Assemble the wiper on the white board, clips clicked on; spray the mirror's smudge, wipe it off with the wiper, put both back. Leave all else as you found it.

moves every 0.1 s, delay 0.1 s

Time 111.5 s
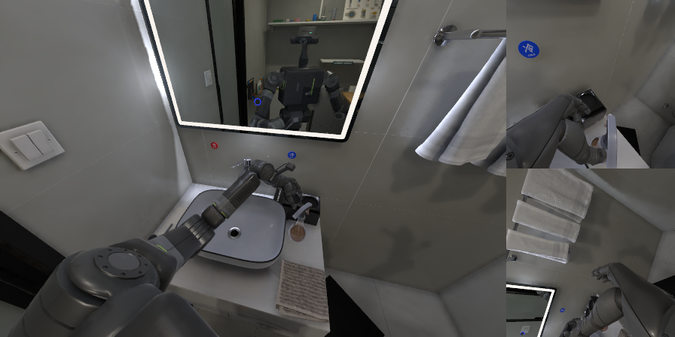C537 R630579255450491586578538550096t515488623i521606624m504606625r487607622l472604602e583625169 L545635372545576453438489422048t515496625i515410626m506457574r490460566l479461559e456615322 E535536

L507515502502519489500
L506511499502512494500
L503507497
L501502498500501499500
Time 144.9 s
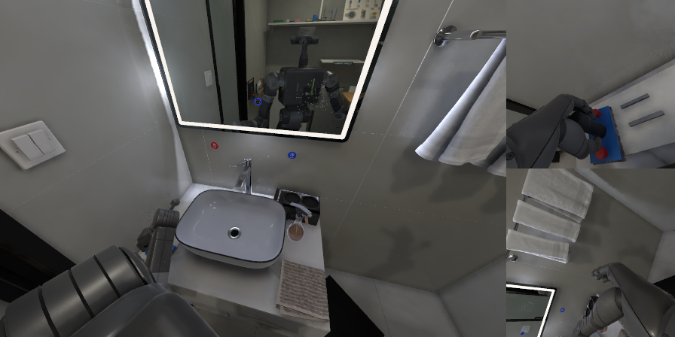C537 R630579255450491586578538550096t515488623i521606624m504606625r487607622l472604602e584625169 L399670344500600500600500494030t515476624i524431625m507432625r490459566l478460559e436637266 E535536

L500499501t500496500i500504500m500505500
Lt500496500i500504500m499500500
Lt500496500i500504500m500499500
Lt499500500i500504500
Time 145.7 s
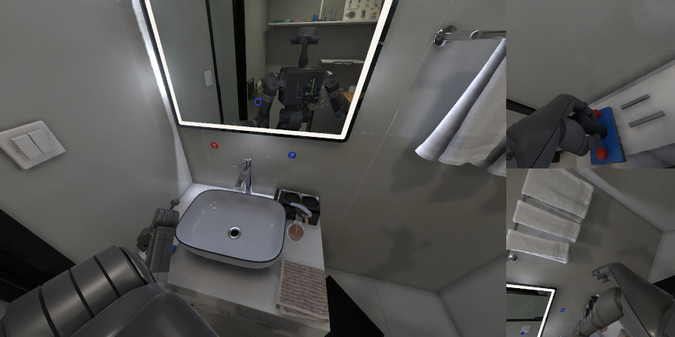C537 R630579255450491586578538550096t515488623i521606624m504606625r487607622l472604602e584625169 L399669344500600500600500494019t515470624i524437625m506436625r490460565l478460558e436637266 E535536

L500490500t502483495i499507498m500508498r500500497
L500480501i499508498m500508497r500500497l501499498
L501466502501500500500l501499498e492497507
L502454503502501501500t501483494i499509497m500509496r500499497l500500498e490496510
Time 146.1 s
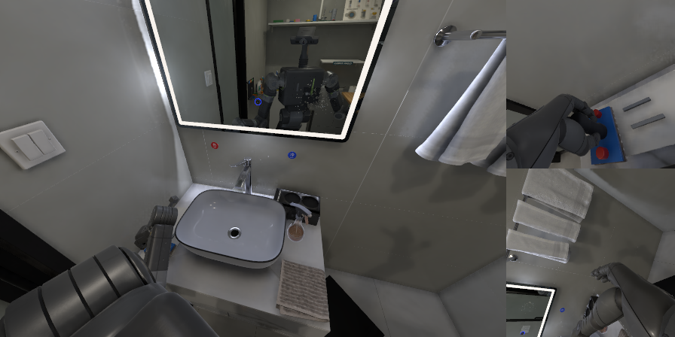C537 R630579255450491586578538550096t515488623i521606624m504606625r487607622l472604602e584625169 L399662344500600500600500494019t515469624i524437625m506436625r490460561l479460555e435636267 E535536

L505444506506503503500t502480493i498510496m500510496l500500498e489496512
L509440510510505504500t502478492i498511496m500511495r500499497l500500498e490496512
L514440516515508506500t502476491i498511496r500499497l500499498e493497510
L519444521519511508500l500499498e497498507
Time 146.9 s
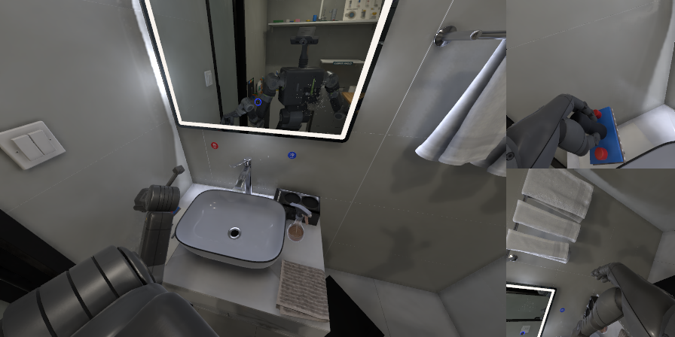C537 R630579255450491586578538550096t515488623i521606624m504606625r487607622l472604602e584625169 L414617361491586549593525473018t515469624i523437625m507436625r490458556l478459551e432635273 E535536

L541465529526515504500e507502496
L543465529525515504500e506501498
L544466527524514504500e507501501
L545466526524514504500e508502505
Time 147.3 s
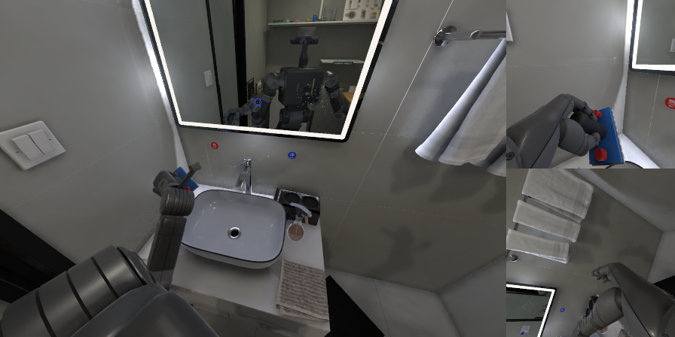C537 R630579255450491586578538550096t515488623i521606624m504606625r487607622l472604602e583625169 L433602374500563578584542466018t515469624i523437625m507436625r490458556l478459551e435636273 E535536

L546466523522512503500e511502509
L548465520520511503500e515502514
L550465515518509503500e519501517
L551466511516508503500e523501520
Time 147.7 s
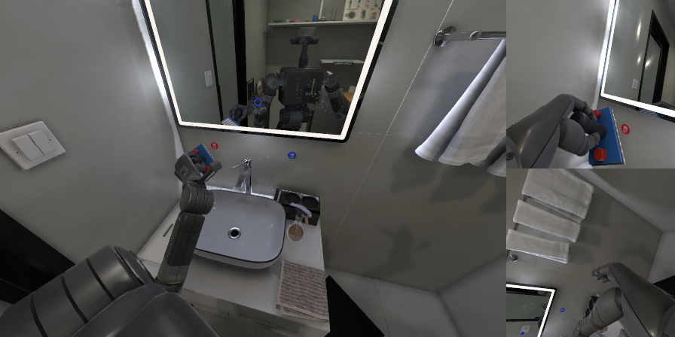C537 R630579255450491586578538550096t515488623i521606624m504606625r487607622l472604602e583625169 L453586382511538592576556468018t515469624i523437625m507436625r490458556l478459551e441637279 E535536

L553465508514506503500e528500522
L553466505512505503500t504477491m499512495r500499500e529498525
L555466501510504503500e523493529
L554467499509503503500e524491530
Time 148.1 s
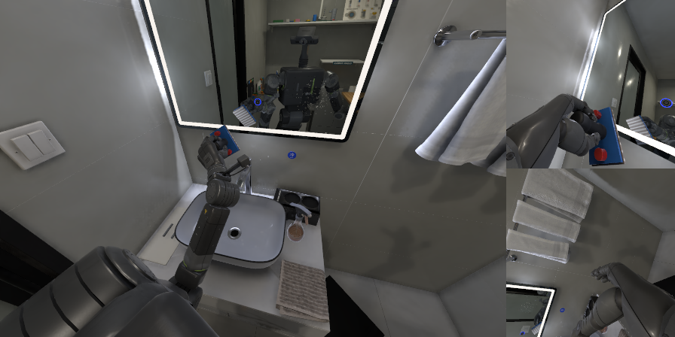C537 R630579255450491586578539550096t515488623i521606624m504606625r487607622l472604602e583625169 L476571384517522596571565473018t515469624i523437625m506436625r490457556l478459551e452635289 E535536

L554465498508502503500e527488532
L554467497507502502500e527485534
L555466496506502502500e527480535
L554467497506502503500e527477534
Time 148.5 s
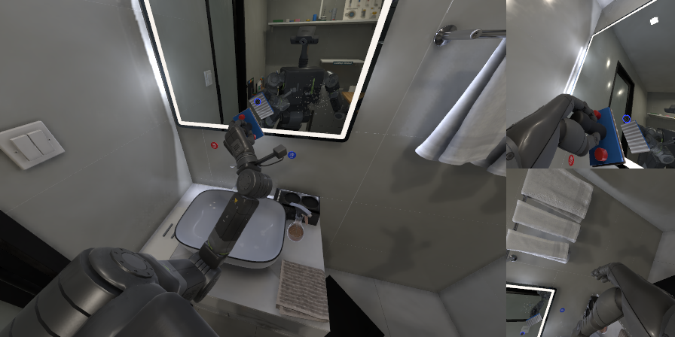C537 R630579255450491586578539550096t515488623i521606624m504606625r487607622l472604602e583625169 L496558383518513598569569478018t516469624i523437625m506436625r490457556l478459551e461631300 E535536

L554466500507502503500e528474533
L553468504507502503500e526470533
L550471512506502503500e524469530
L543475520506503502500e517467530
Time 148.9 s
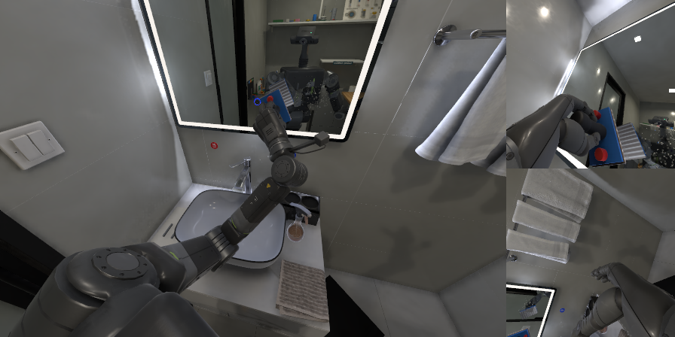C537 R630579255450491586578539550096t515488623i521606624m504606625r487607622l472604602e583625169 L522543385520503598564575484018t516469624i523437625m506436625r490457556l478459551e475617317 E535536

L531483526504503501500t502477492i498512496m500511496e511472524
L519489529502502501500e508479516
L510495524
L504498515
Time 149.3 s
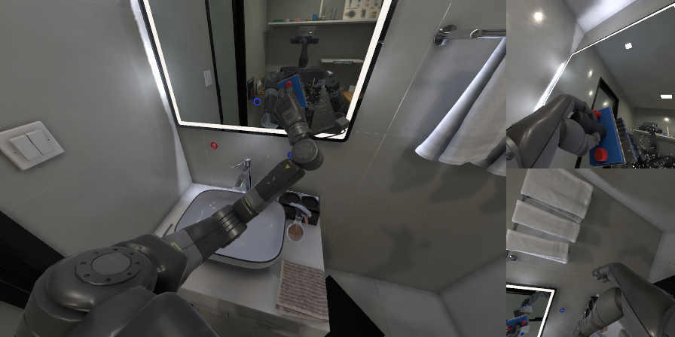C537 R630579255450491586578539550096t515488623i521606624m504606625r487607622l472604602e583625169 L532537395522500598563577486018t515469624i523437625m506436625r490457556l478459551e480607324 E535536

L500500506
hold
hold
hold
hold
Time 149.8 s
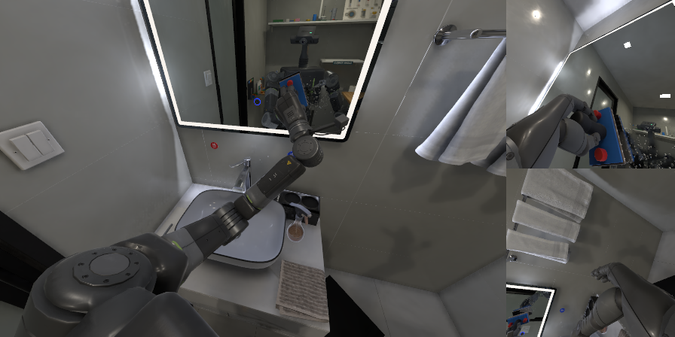C537 R630579255450491586578539550096t515488623i521606624m504606625r487607622l472604602e583625169 L533537397522500597563577486018t515469624i523437625m506436625r490457556l478459551e480607325 E535536

L498499501501500500500
L499499502
L500499507503501499500
L501499513505502499500
L501499514504502499500
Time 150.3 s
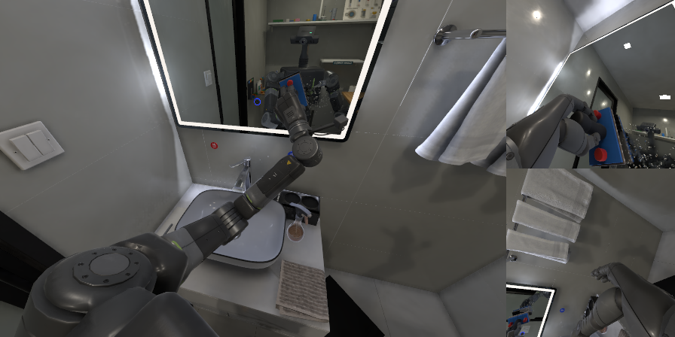C537 R630579255450491586578539550096t515488623i521606624m504606625r487607622l472604602e583625169 L533537399523497597563577487018t515469624i523437625m506436625r490457556l478459551e479606326 E535536

L501499512503502499500
L500499508
L500499505
L499499503
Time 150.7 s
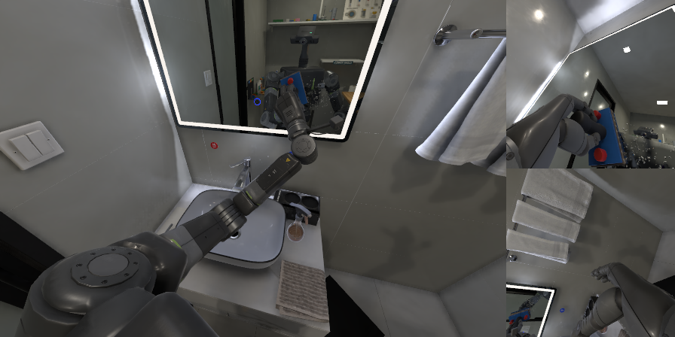C537 R630579255450491586578539550096t515488623i521606624m504606625r487607622l472604602e583625169 L534537403525493597563577489018t515469624i523437625m506436625r490457556l478459551e479605327 E535536

hold
hold
L501500502
L510500501
L520500498
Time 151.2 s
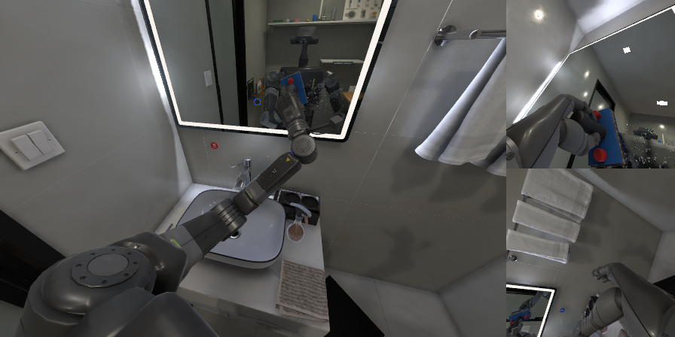C537 R630579255450491586578538550096t515488623i521606624m504606625r487607622l472604602e583625169 L535537403525493597563577489018t515469624i523437625m506436625r490457556l478459551e480604327 E535536

L530500496
L535500495
L536500494
L536501495
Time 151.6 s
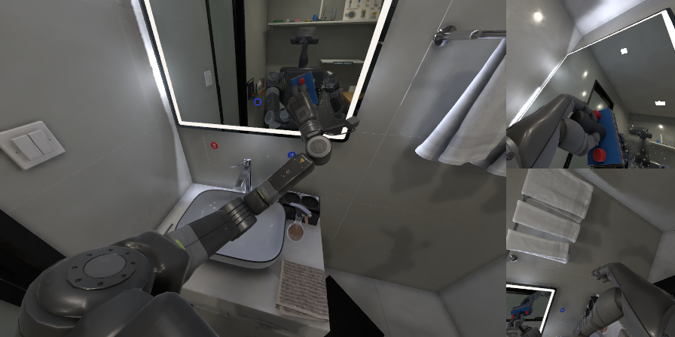C537 R630579255450491586578538550096t515488623i521606624m504606625r487607622l472604602e583625169 L547537400525493597564576489018t515469624i523437625m506436625r490457556l478459551e490600325 E535536

L536500495
L536500494
L536501495
L535501495
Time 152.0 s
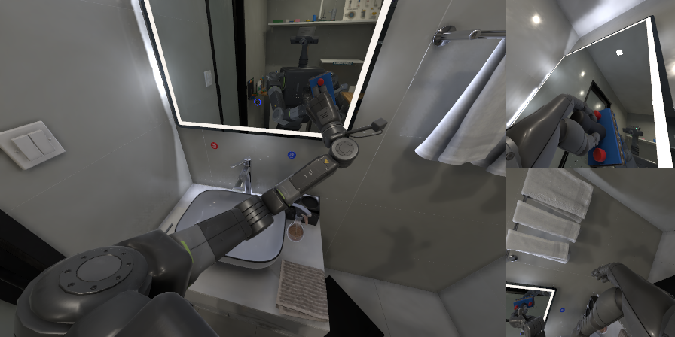C537 R630579255450491586578538550096t515488623i521606624m504606625r487607622l472604602e583625169 L562537397525493597564576489018t515469624i523437625m506436625r490457556l478459551e502594322 E535536

L529502496
L520504498
L510513501
L501519503
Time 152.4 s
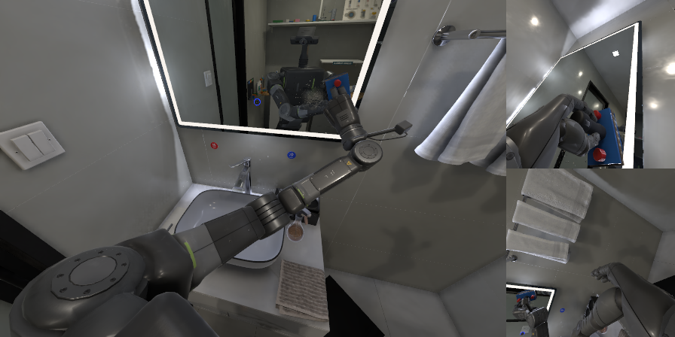C537 R630579255450491586578539550096t515488623i521606624m504606625r487607622l472604602e583625169 L572538395525493597564576489018t515469624i523437625m506436625r490457556l478459551e507590319 E535536

L490516506
L479507509
L469502511
L463501512
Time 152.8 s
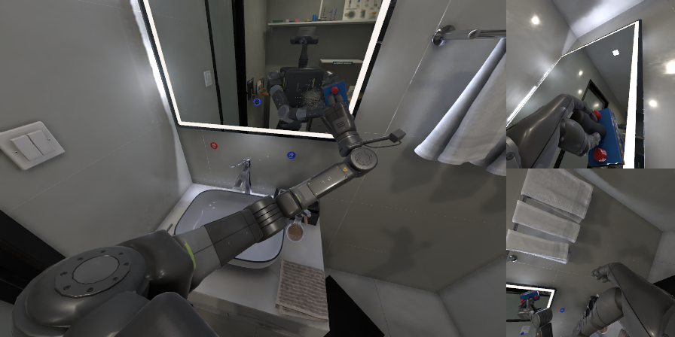C537 R630579255450491586578539550096t515488623i521606624m504606625r487607622l472604602e582625169 L568543396526493596563577489018t515469624i523437625m506436625r490457556l478459551e501596321 E535536

L461501513
L461500513
L461500513
L462501512
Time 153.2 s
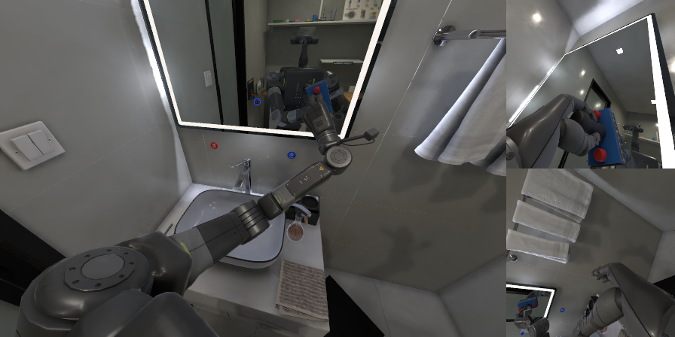C537 R630579255450491586578538550096t515488623i521606624m504606625r487607622l472604602e583625169 L553543399526493596563577489018t515469624i523437625m506436625r490457556l478459551e490603323 E535536

L462501512
L464500512
L470501511
L478505509
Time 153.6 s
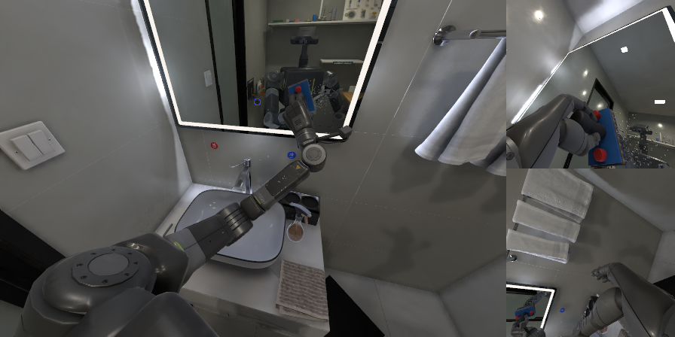C537 R630579255450491586578538550096t515488623i521606624m504606625r487607622l472604602e583625169 L539543402526493596563577489018t515469624i523437625m506436625r490457556l478459551e480607325 E535536

L488513506
L496520504
L508516502
L520508499
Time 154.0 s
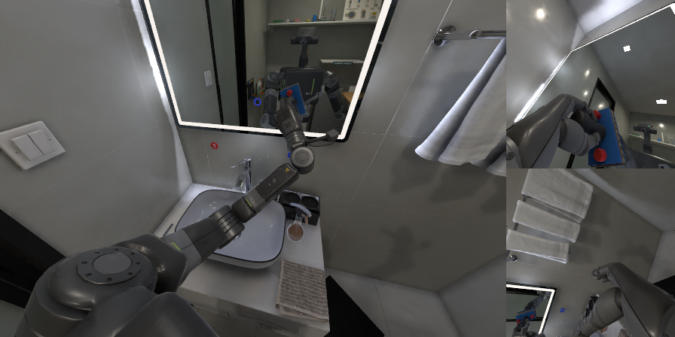C537 R630579255450491586578538550096t515488623i521606624m504606625r487607622l472604602e583625169 L535548403525493596563576489018t515469624i523437625m506436625r490457556l478459551e478610324 E535536

L530503496
L535501495t504478492
L537500495
L537500495
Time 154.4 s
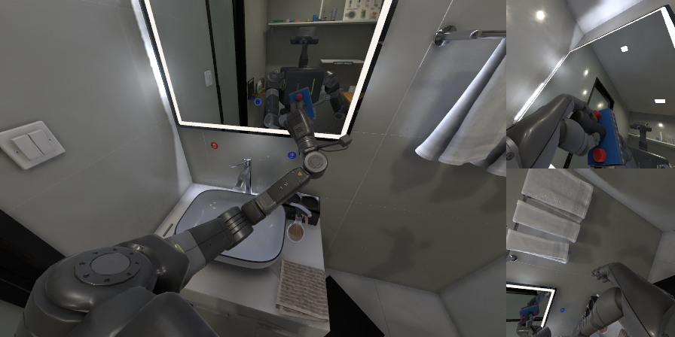C537 R630579255450491586578538550096t515488623i521606624m504606625r487607622l472604602e583625169 L545549401525493597564576489018t515469624i523437625m506436625r490457556l478459551e485608322 E535536

L536500495
L536501495
L536501495
L535500495
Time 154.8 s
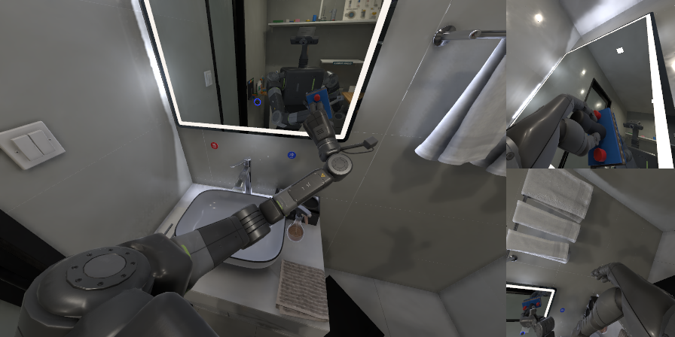C537 R630579255450491586578538550096t515488623i521606624m504606625r487607622l472604602e583625169 L560549398525493597564576489018t515469624i523437625m506436625r490457556l478459551e497602320 E535536

L529500496
L521500498
L511500501
hold
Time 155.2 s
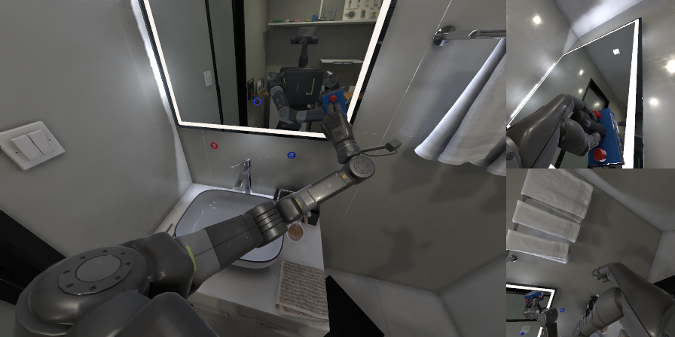C537 R630579255450491586578539550096t515488623i521606624m504606625r487607622l472604602e583625169 L573549395525493597564576489018t515469624i523437625m506436625r490457556l478459551e507595317 E535536

hold
hold
L497500492e495505501
L494500484e490510502
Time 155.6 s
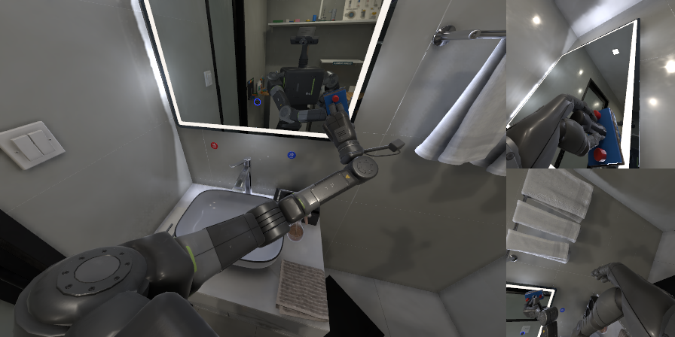C537 R630579255450491586578538550096t515488623i521606624m504606625r487607622l472604602e583625169 L573549394525493597563576489018t515469624i523437625m506436625r490457556l478459551e506595317 E535536

L489502482499499500500e487511504
L482505484497498499500e485512504
L469511486494496498500e480520501
L456518487491494498500e475528497
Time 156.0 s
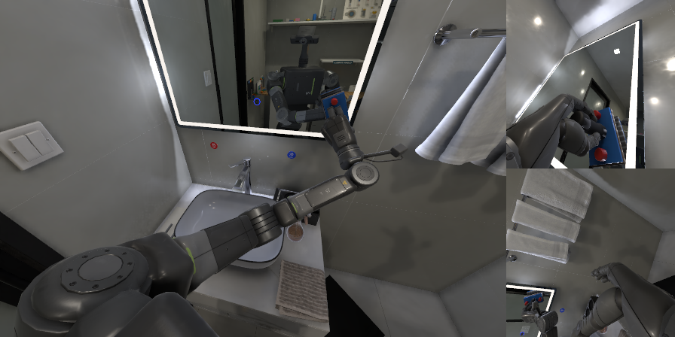C537 R630579255450491586578539550096t515488623i521606624m504606625r487607622l472604602e583625169 L567551387523496597564576487018t516469624i523437625m506436625r490457556l478459551e499602318 E535536

L448523488490492500500e470531493
L445525488490492501500e467529494
L444526488491491502500e461523500
L444527488492490504500e460520500
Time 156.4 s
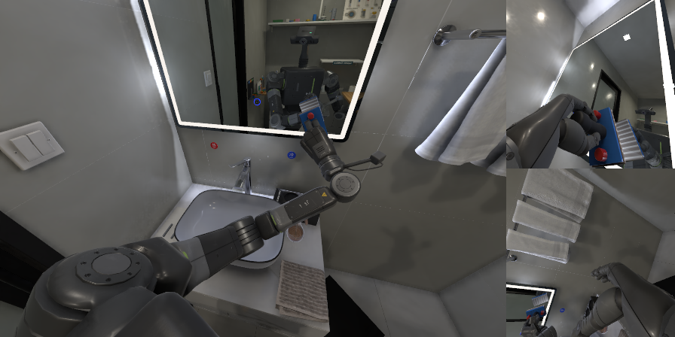C537 R630579255450491586578538550096t515488623i521606624m504606625r487607622l472604602e583625169 L546562381513511599565574483018t516469624i523437625m506436625r490457556l478459551e485614316 E535536

L445527489493490505500
L444529489493490505500e463524485
L444528488493490505500
L444528488494489505500
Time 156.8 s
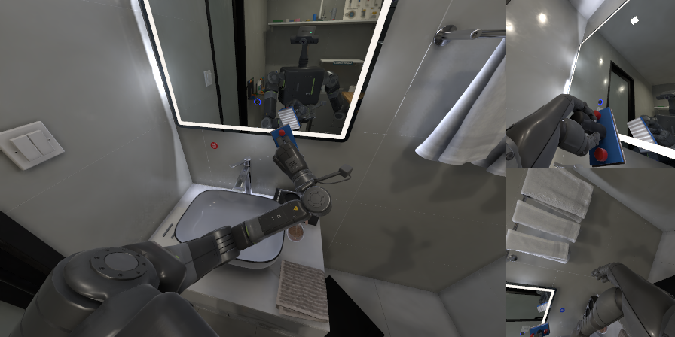C537 R630579255450491586578539550096t515488623i521606624m504606625r487607622l472604602e583625169 L523575376499522598562576484018t516469624i523437625m506436625r490457556l478459551e468623311 E535536

L444528489494489505500e465520477
L445528489494489504500e467519472
L445528489494488503500e471519465
L445527489494488502500e472515465
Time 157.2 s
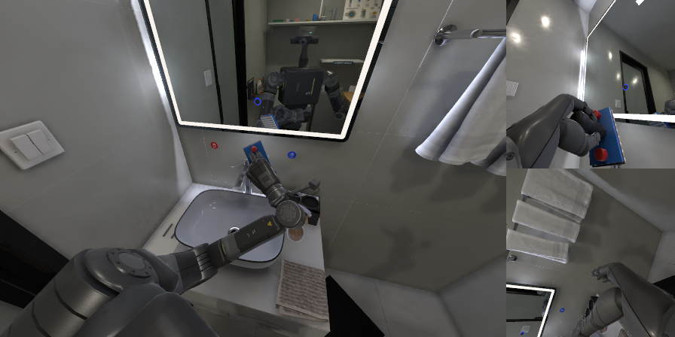C537 R630579255450491586578539550096t515488623i521606624m504606625r487607622l472604602e583625169 L499587371483530594560579485018t516469624i523437625m506436625r490457556l478459551e454631300 E535536

L445527489493488501500e473512466
L444526489493488499500e475510466
L444526489492488497500e483510461
L445525489492488495500t502478493i499512496e485507464
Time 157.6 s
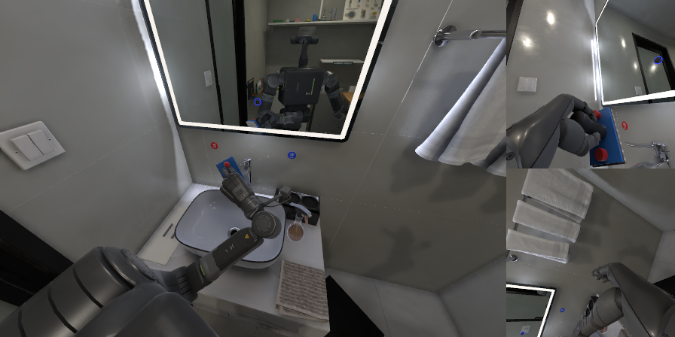C537 R630579255450491586578538550096t515488623i521606624m504606625r487607622l472604602e583625169 L478598366470538587561578487018t516469624i523437625m506436625r490457556l478459551e445635289 E535536

L445524489491487493500e493506462
L444523489489487491500e496505465
L443524488488487488500
L442523489487487487500
